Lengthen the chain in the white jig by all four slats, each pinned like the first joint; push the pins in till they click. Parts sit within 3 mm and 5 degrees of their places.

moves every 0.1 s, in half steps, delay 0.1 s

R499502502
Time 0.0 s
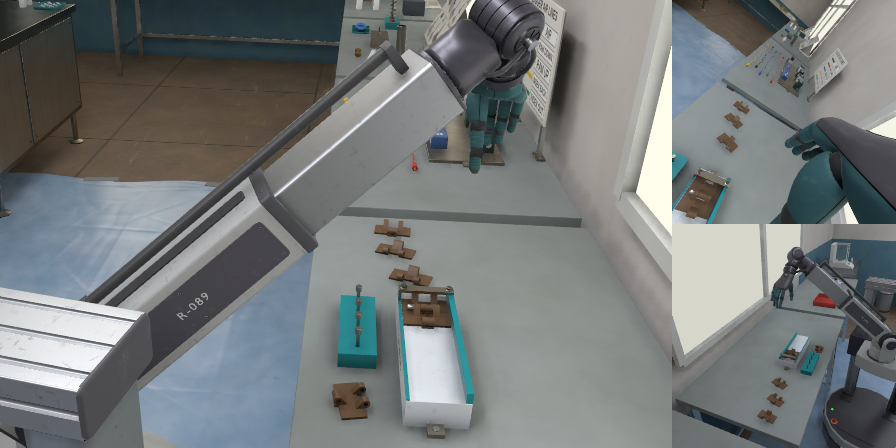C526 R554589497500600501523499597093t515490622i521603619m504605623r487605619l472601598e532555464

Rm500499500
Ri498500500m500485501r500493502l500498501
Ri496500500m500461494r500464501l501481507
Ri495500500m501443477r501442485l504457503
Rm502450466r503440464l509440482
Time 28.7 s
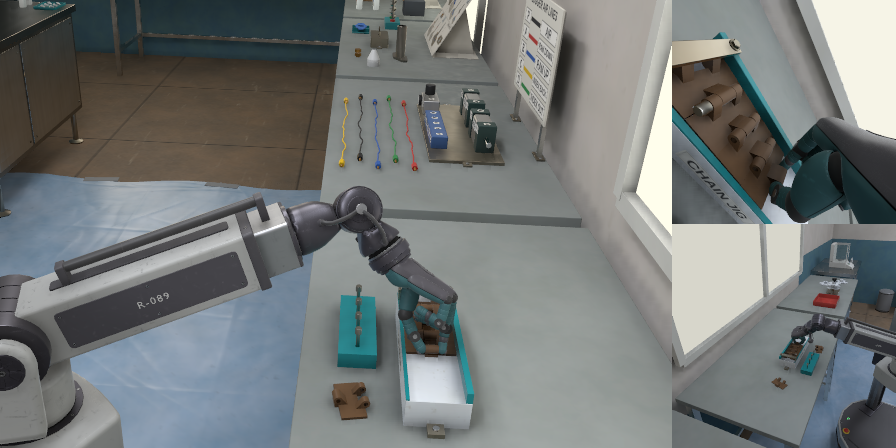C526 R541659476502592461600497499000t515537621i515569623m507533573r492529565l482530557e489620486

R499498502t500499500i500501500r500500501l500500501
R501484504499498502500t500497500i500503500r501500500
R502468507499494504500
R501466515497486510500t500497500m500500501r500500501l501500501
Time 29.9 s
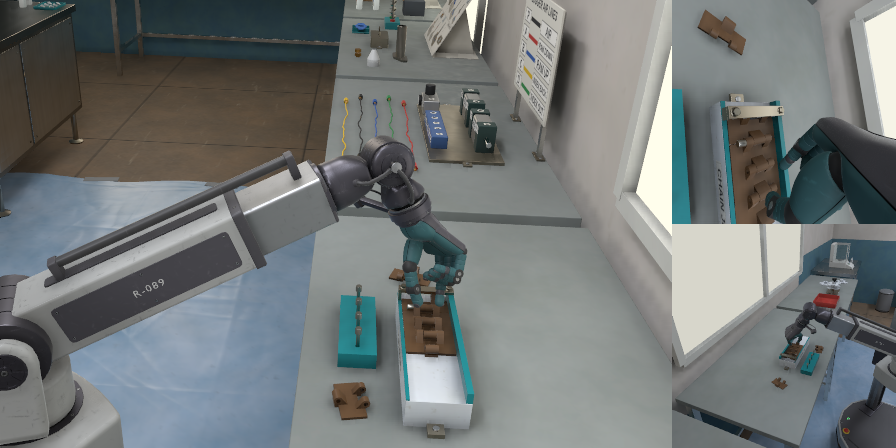C526 R542649494499589454580529553012t514526621i515571623m507535581r492531575l482532568e500605492

R503504556501448515500m500501503r500500502l501501502
R503504556505450510500m500501503
R501502555507450504500
R499502554508450494500m500500502l500500501
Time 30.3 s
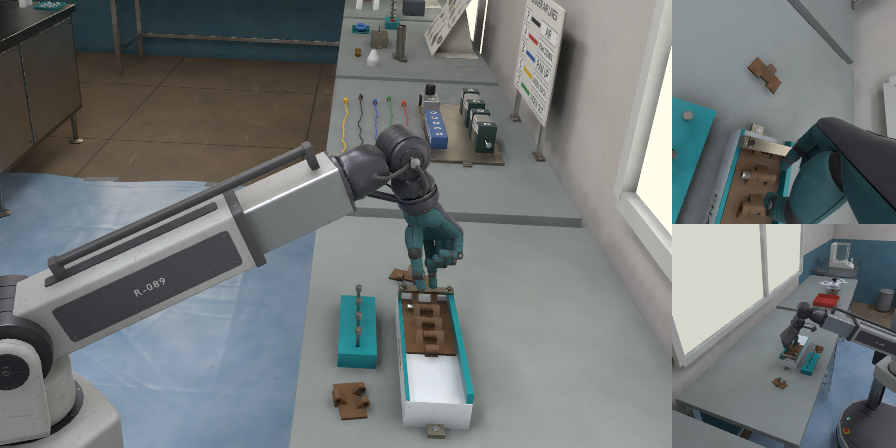C526 R543649506508590457550534580013t515525622i515570623m507536585r491532578l482532570e506603497

R498504554511452485500
R498504554512454481500
R499504556512452481500
R501504557511450485500
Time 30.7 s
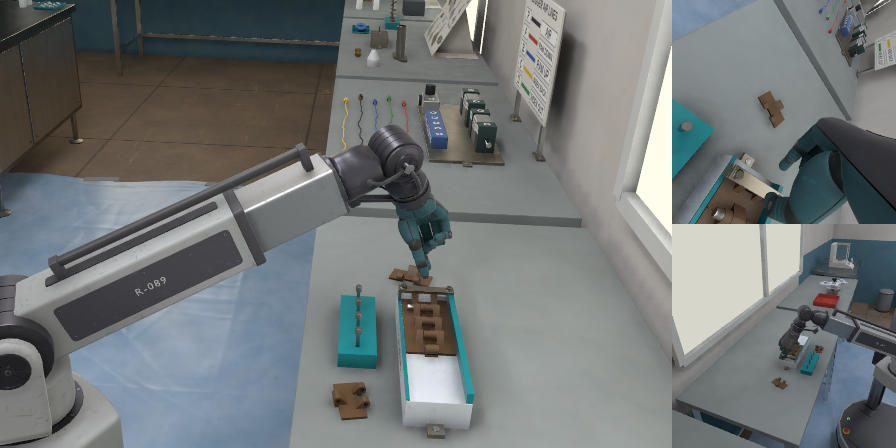C526 R543649519532590471520524595013t515525622i515570623m507536587r491532578l482532570e503605499

R500504559509448490500
R500502559506448496500
R501502557504448499500
R502504553504448506500
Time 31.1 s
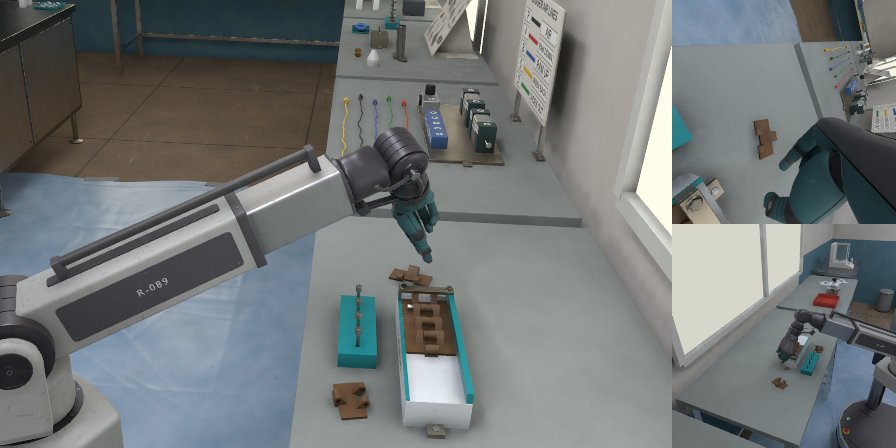C526 R544649532545589491483519597013t515525622i515570623m507536587r491532578l482532570e506606502

R501504549503448509500
R502502547501448511500
R502502545500448513500
R504510541502448513500
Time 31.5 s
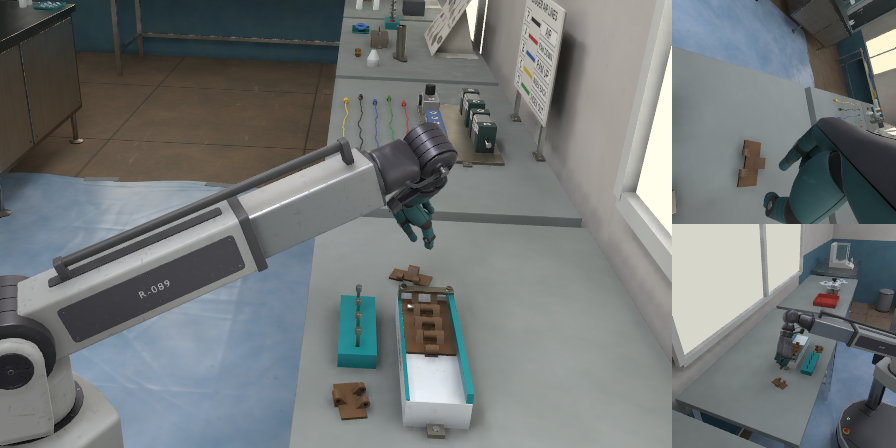C526 R544649544540591509445515582013t515525622i515570623m507536587r491532578l482532570e518606509

R505516537506448513500
R505524531510450509500
R504534527513452506500
R504536520515458505500
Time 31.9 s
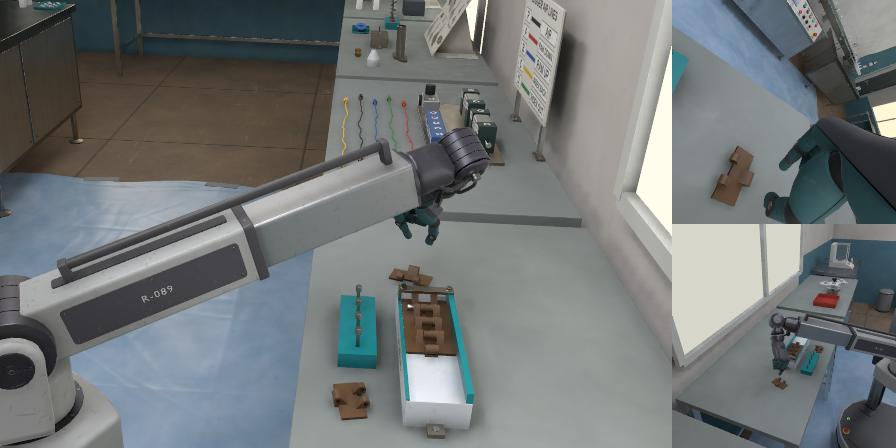C526 R544653552525593527417506555013t515525622i515570623m507536587r491532578l482532570e532609517

R503534516513468504500
R503534509508480502500
R501536504503490503500
R499524502
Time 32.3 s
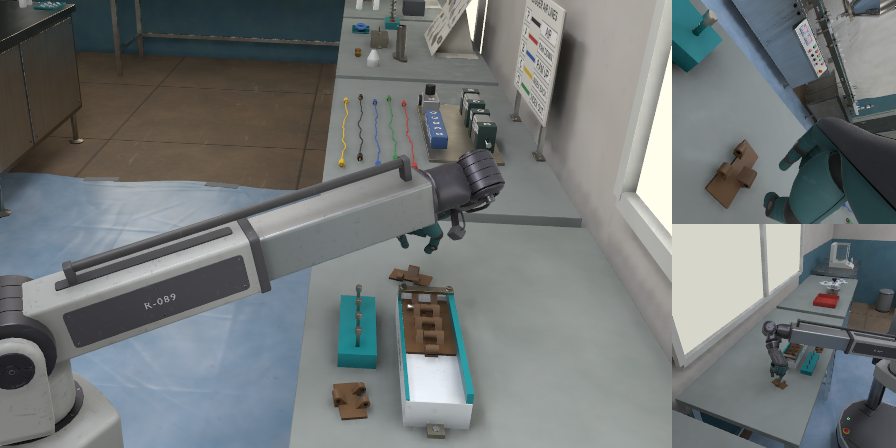C526 R544660555516590540407500537013t515525622i515570623m507536587r491532578l482532570e540617520

hold
hold
hold
R501512498
R501524496
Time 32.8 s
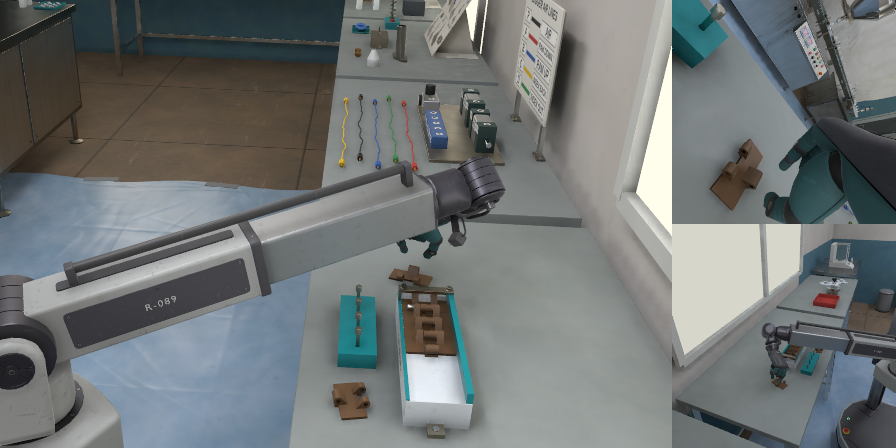C526 R544662555515590540407500536013t515525622i515570623m507536587r491532578l482532570e541620520

R499528496
R499528496500502500500
R501526498
R500522500t500502500i500501500
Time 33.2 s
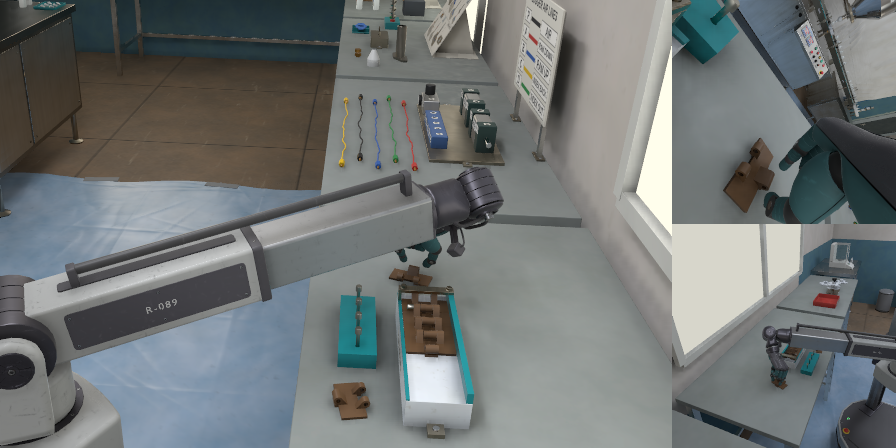C526 R544667554515590540407500537013t515525622i515570623m507536587r491532578l482532570e540624519

R500514500t500506500i500497500
R500508500
Rt500505500i500497500
Rt500505500i500496500
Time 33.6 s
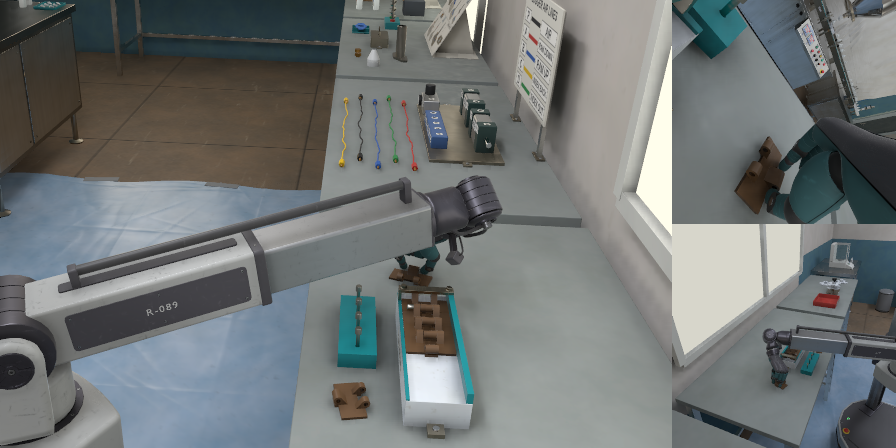C526 R544670554515590540407499537007t515530622i515568623m507536587r491532578l482532570e540627519

Rt500505500i501496500
Rt500505500i501495500
Rt500502499i500497500
Rt501508496i501492498m500499498r500499498l501500499
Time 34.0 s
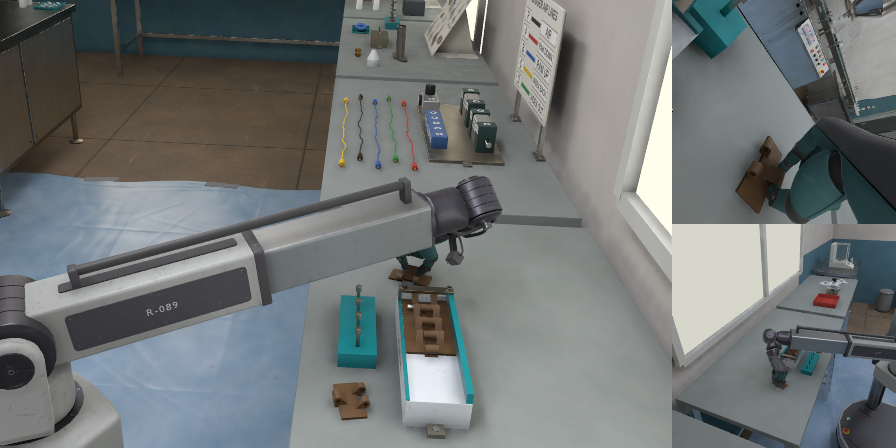C526 R544670554515590540407500537002t515534623i516565623m507536587r491532578l482532570e540627519

Rt502514494i502486497m500498496r500499496l502499496
Rt501516493i502484496m500498496
Rt501515494m500498496r500499496l502499496
Rm500498496r500499496l502499496
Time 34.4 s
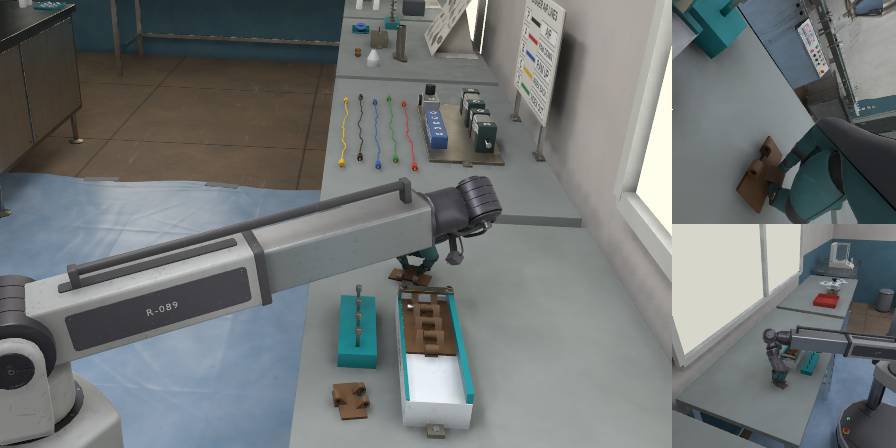C526 R544670554515590540407500537000t516535621i516563622m507534583r492531575l483531567e540627519

Rm500499496r500499496l501499496
Rm500499496r500499496l501499496
R499500502m500499496r500499496
R499484502m500499496r500499496l501500498
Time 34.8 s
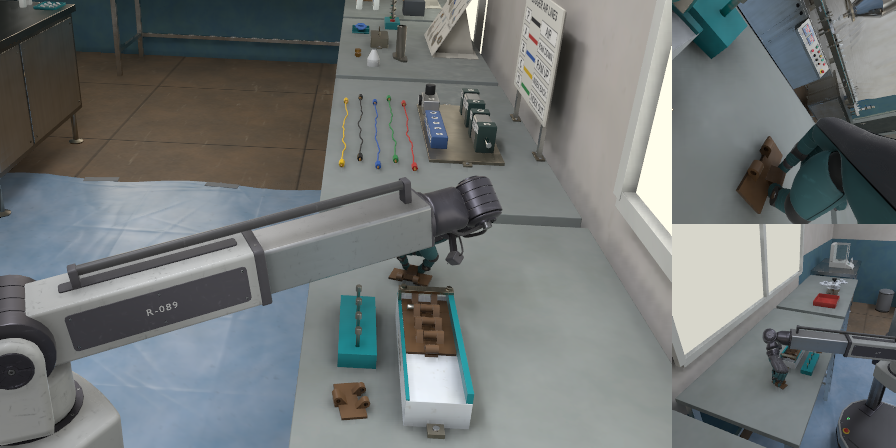C526 R544670554515590540407500537000t515535621i516563622m507533579r492530571l484530562e540627519

R500468500499502497500m500499496r500499496l500501498
R500464494497512497500
R497466489495522496500m500500497r500500496l500501499
R497468484493530496500
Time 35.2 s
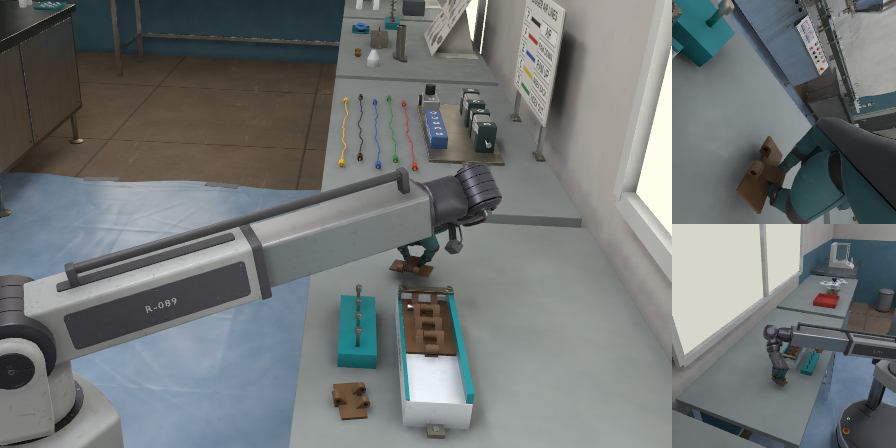C526 R544664554518591538409501541000t515535621i516563622m507531574r492528567l483530559e539622518

R497472482491534495500
R498474480492534493500t502514495m500501498r500500497l500500499
R498474480494534494500
R496474480496536494500
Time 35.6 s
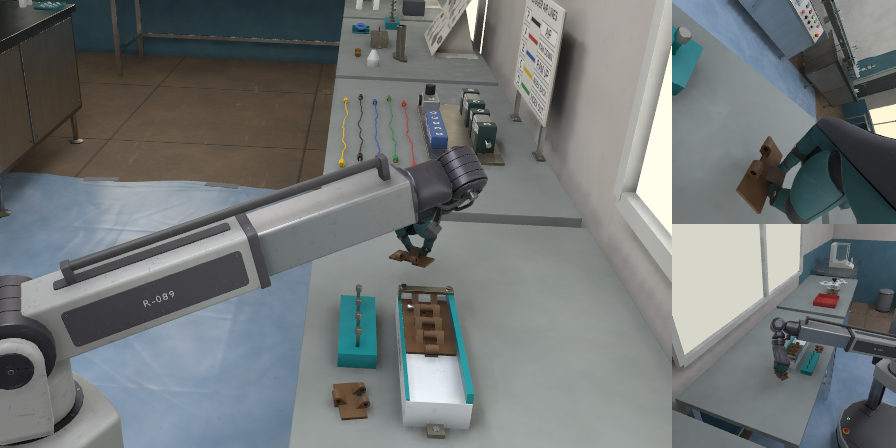C526 R544657549530592527421508561000t515535621i516563622m507532572r492529565l483531557e530614514

R496476480496536494500
R497476478498536493500
R497476476498536493500
R498480474500534494500
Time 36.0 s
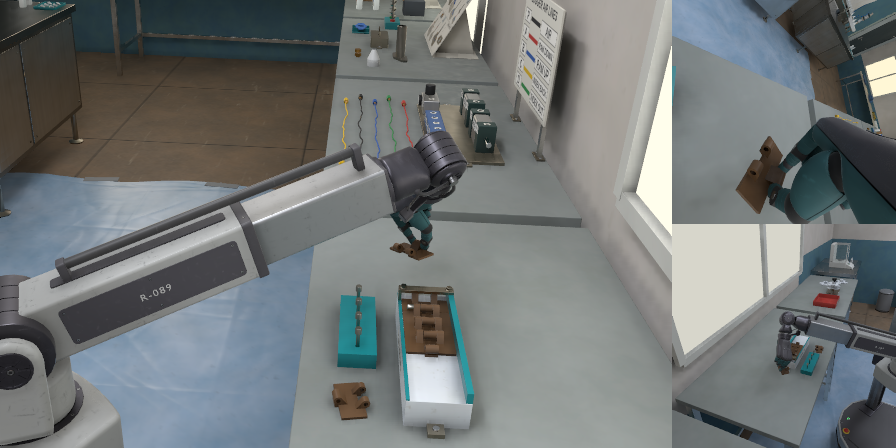C526 R544651544539591515442512580000t515535621i516563622m507533571r492528564l483531556e520608509

R499484470500536494500
R500490466499536496500
R501496463499536497500
R505500458499536497500
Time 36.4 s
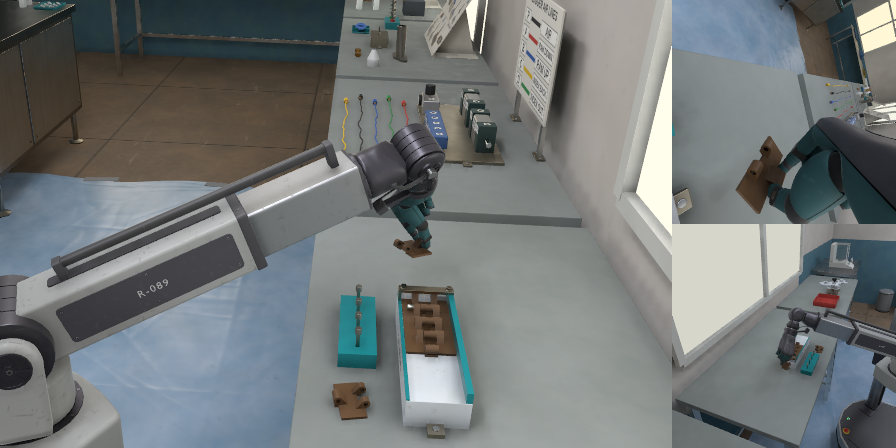C526 R544647537545589503466514593000t515535621i516563622m507533571r492528564l483531556e511605504

R504502455499536497500
R504502453498536499500
R505502451497536501500
R503502451496536505500
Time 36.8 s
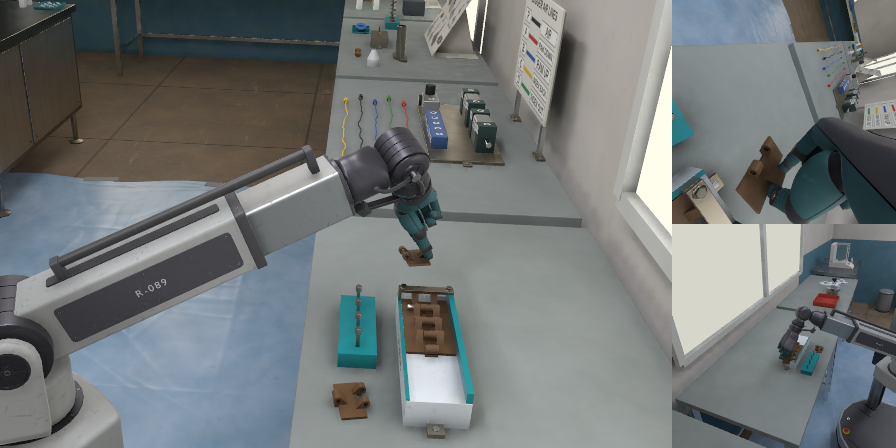C526 R545647526545589489493515599000t515535621i516563622m507533571r492528564l483531556e505605498

R503502451496536507500
R503502451496534507500
R504502449496536507500
R503502451496536507500
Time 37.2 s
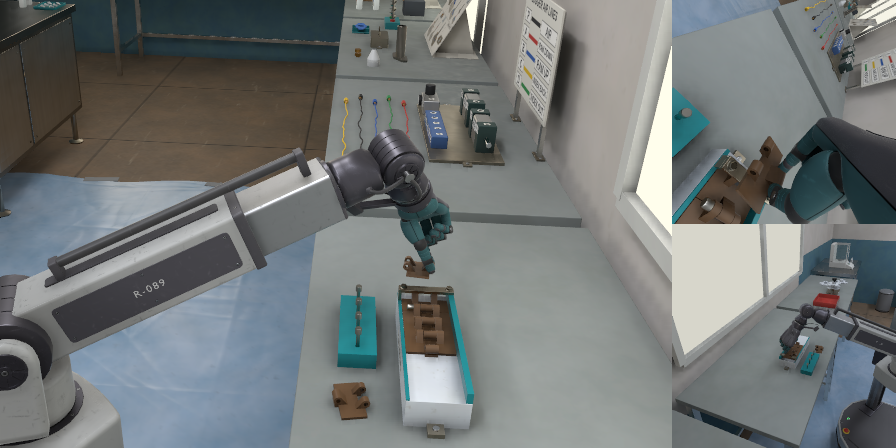C526 R545647515536590476519518597000t515535621i516563622m507533571r492528564l483531556e503604493

R501502452495534509500
R501502452498534508500
R501502450498536506500
R501502452497536503500
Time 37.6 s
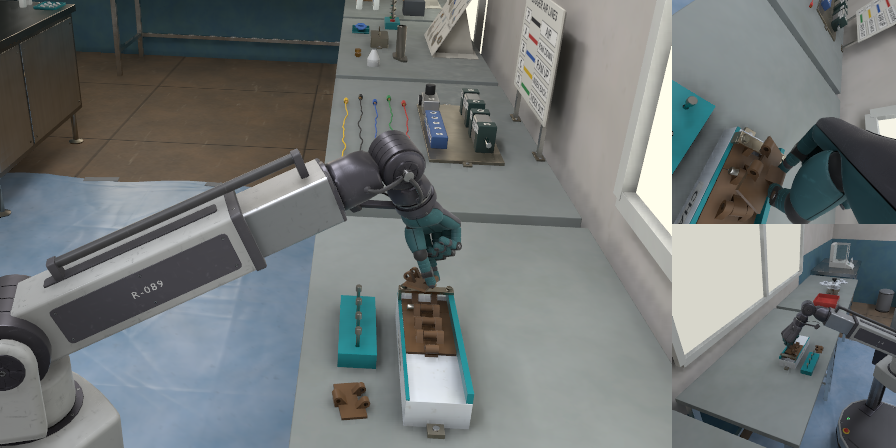C526 R545647503522592467543522588000t515535621i516563622m507533571r492528564l483531556e503603489

R499502451498536499500
R499502451499536497500
R498502453499536496500
R498502453499536496500
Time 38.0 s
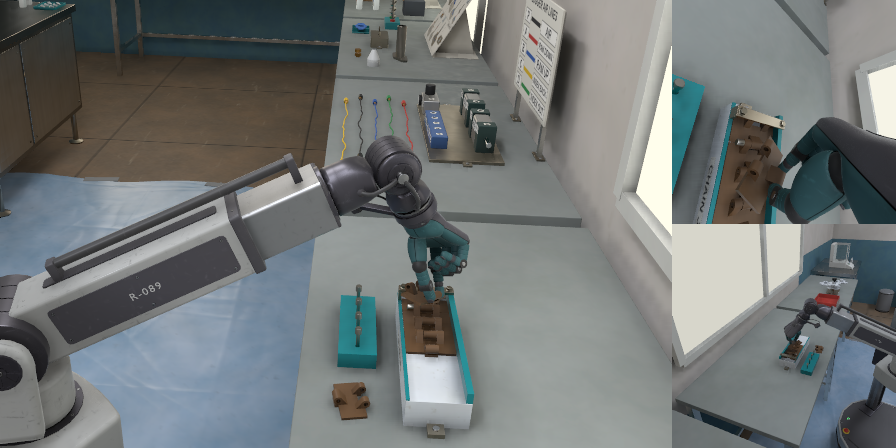C526 R544647492512592462565522573000t515535621i516563622m507533571r492528564l483531556e501603484

R496502453502536494500
R496502453502536492500
R496502455501536492500
R496502453501536492500
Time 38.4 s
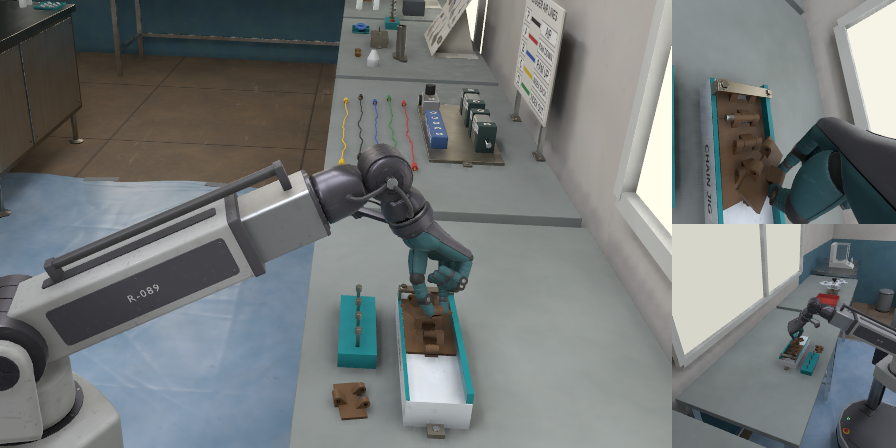C526 R543647481505592461583518552000t515535621i516563622m507533571r492528564l483531556e497604480

R494502452501534490500
R494502454501534490500
R494502454501534490500
R494504454502534488500
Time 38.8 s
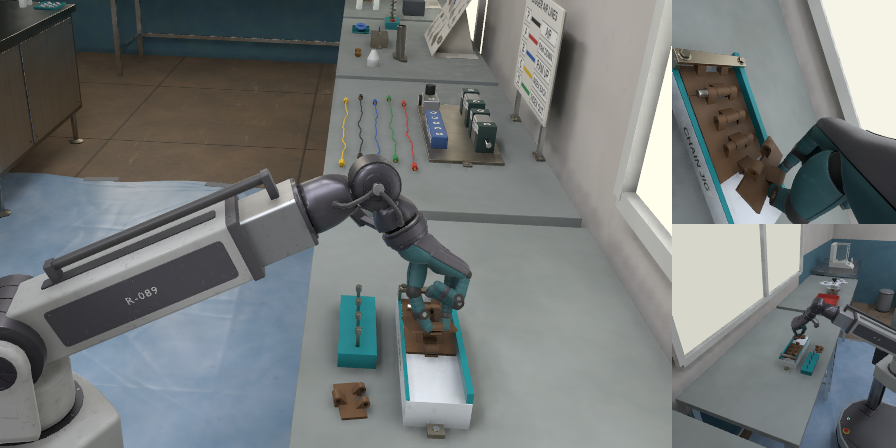C526 R542647470501592462595511528000t515535621i516563622m507533571r492528564l483531556e493606475

R493508456502534486500
R493520468502530486500
R497534482502524486500
R498538499501514492500
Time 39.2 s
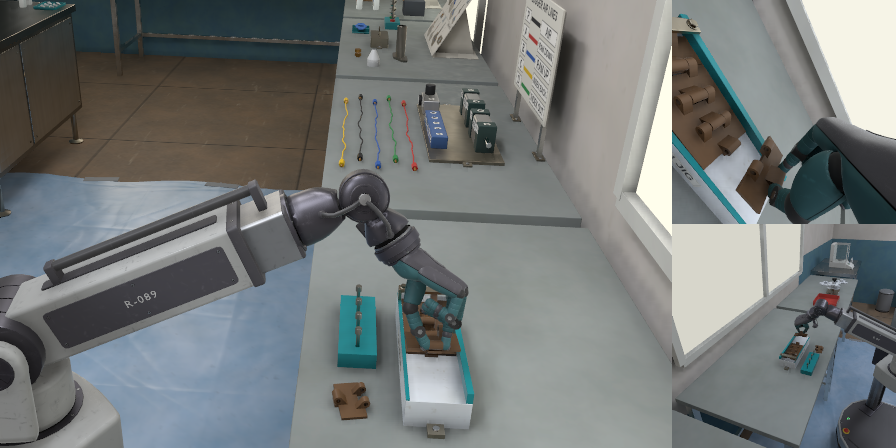C526 R541648461500593464600501504000t515535621i516563622m507533571r492528564l483531556e490610472

R500536513499506496500
R502520513
R500508506
hold
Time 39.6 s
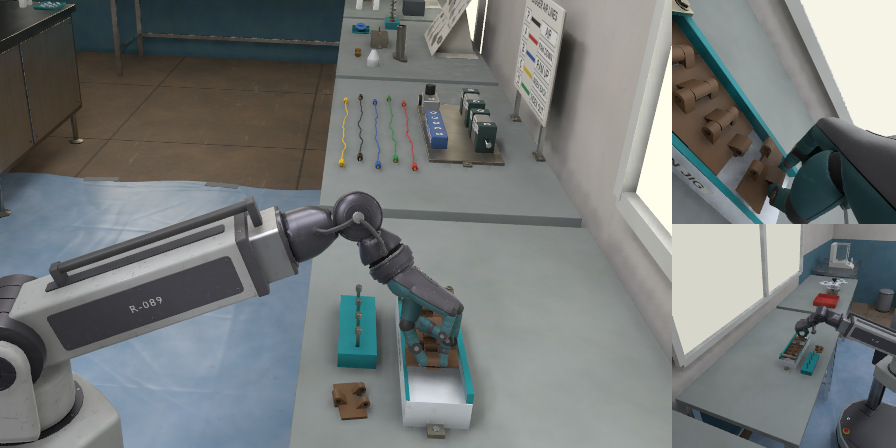C526 R541655462502593464600496497000t515535621i516563622m507533571r492528564l483531556e488616474

hold
R504508501491500503500
R507514504482500503500
R509512505487498502500
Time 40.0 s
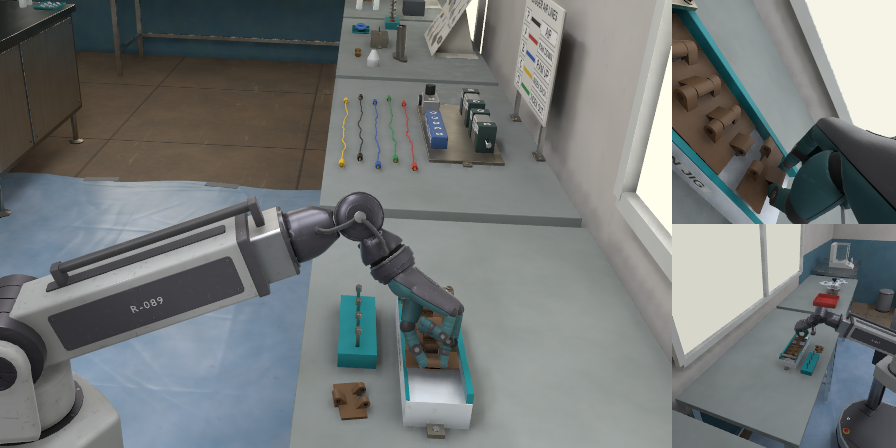C526 R541656462501592460600498497000t515535621i516563622m507533571r492528564l483531556e488617475

R507510504
R504510501
R501510503
R501512503
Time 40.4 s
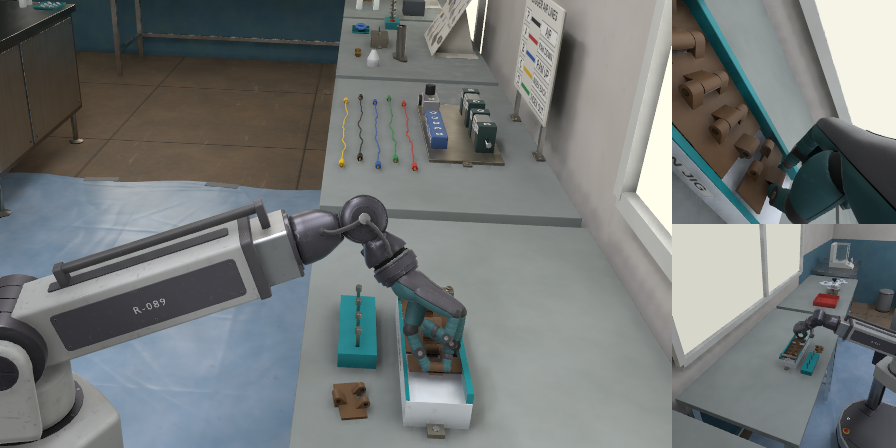C526 R542658462501590456600498498000t515535622i516563622m507533571r492528564l483531556e490619478

R501512503
R501508504
R499504508
R499504510
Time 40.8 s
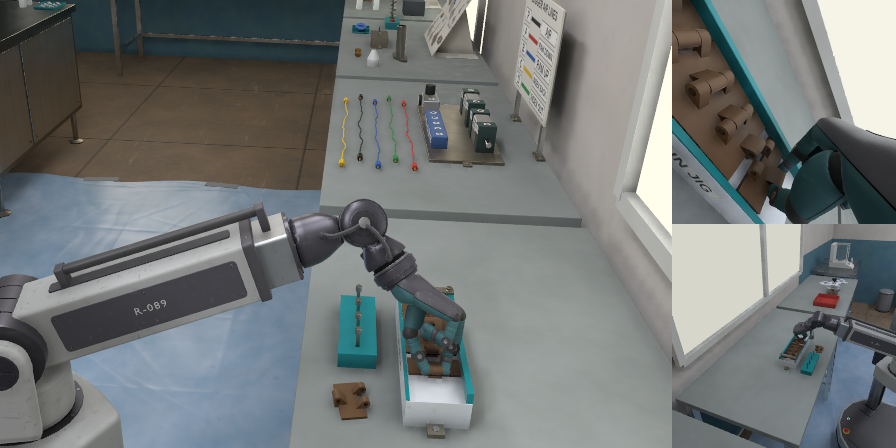C526 R542659463501590456600498498000t515535622i516563622m507533571r492528564l483531556e490620478

R498502512
R500502515
R500502513
R501502511
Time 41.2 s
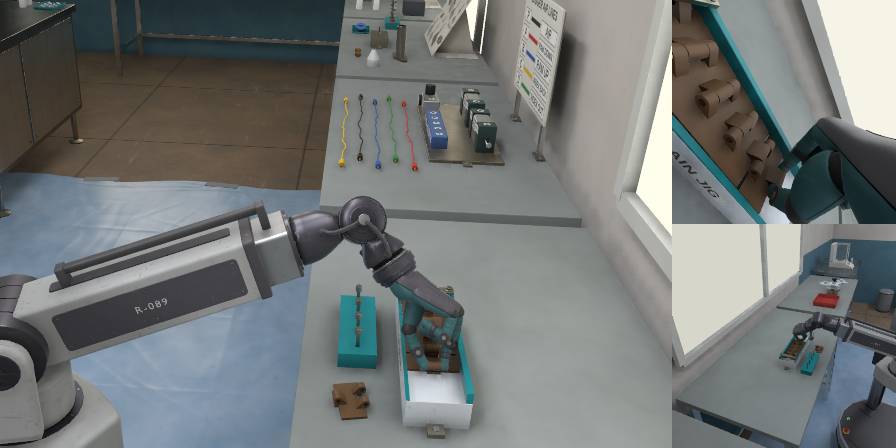C526 R542659465501590456600498498000t516535622i516563622m507533571r492528564l483531556e490620480

R501502509
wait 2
Rt503511496i502489497m500500499
R499504502t501504499i501496499m500500499
Rt500499500i500501500m500500501r500501500
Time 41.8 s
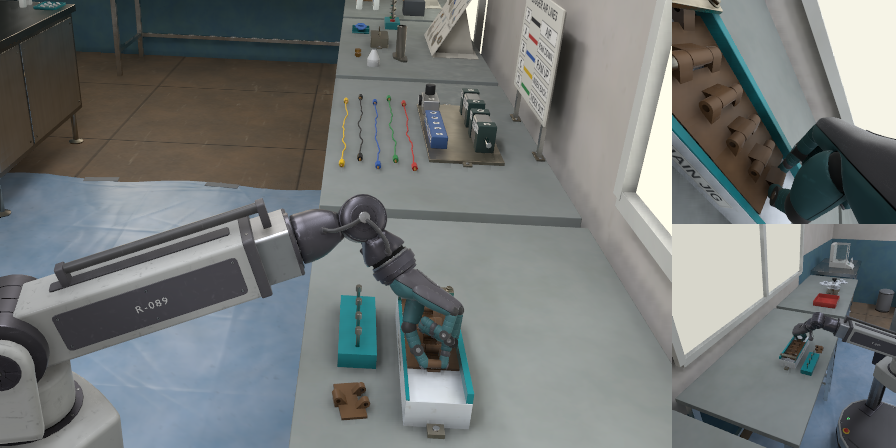C526 R542659466501590456600498498000t515535622i516563622m507533571r492528564l483531556e490620481

R499502502m500500501r500501500
Rt500499500r500499500
R502498501500502500500t500499500i500501500r500499500
R502484501t500497500i499502501
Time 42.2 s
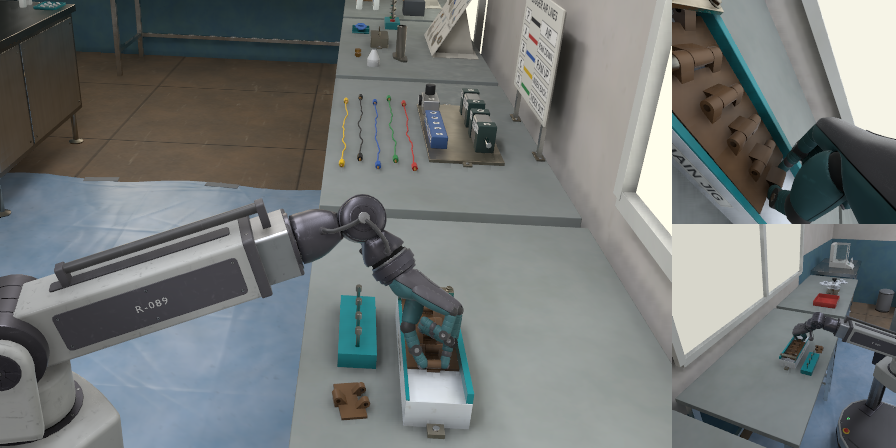C526 R542659466501590456600498498001t515533622i516565622m507533571r492529564l483531556e490620481

R503470499503506499500t500492500i499506501m500501503r500500503l500500503
R505466491506516494500t500492500m500499507r500500505l500500508
R510470482509526490500t500495500i500502500m500501506r499502508l500500506
R517472474512534489500m500500508r499501506l500501509
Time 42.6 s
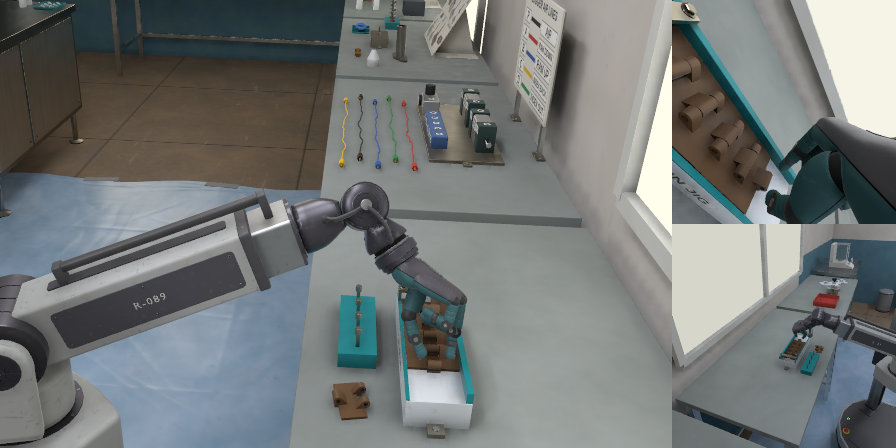C526 R542653466500591459600496492010t515526622i515570623m507533574r493528568l483530560e491616481

R521474467515542486500
R523480461517546487500m500501505r500501503l500501505
R525484455517546487500i500501500m500501503r500501503l500502504
R525488455518544485500m500501503l500501502
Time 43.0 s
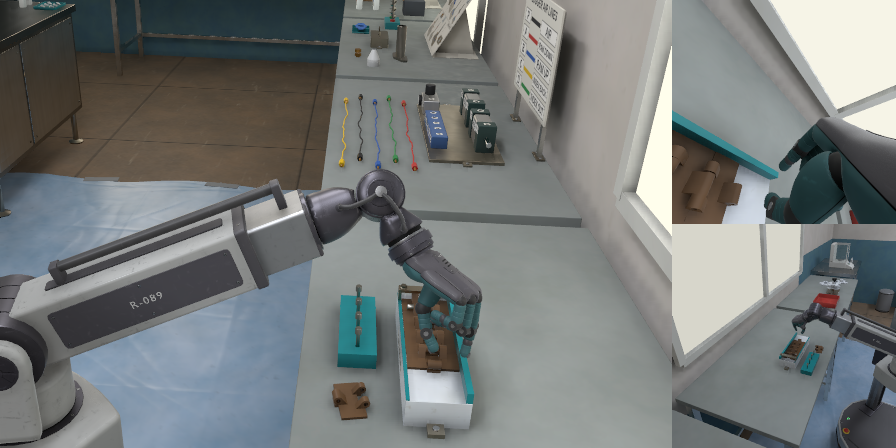C526 R546648458498595470592490461012t515525622i515569623m507533582r492530575l482531567e497611478

R525492454518546485500m499501502r499501502l500501502
R526492452515546486500m499501502
R526492452515546486500m500501501
R525492454518546485500m500502501
